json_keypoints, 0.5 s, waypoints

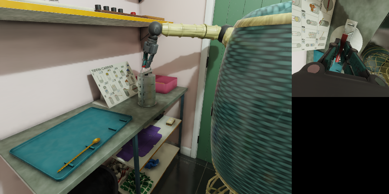R 656 -440 289, 29 -2 -96, -95 6 -29, 13. Base. Camera 192 504 471, 42 -83 -37, -90 -44 -3
{"arm": {"points": [620.9, -437.8, 403.6, 671.6, -440.9, 293.7, 640.4, -439.0, 284.1]}, "base": [0.0, 0.0, 0.000]}

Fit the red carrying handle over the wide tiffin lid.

{"arm": {"points": [621.0, -438.0, 398.5, 679.9, -441.4, 291.1, 632.3, -438.5, 276.5]}}
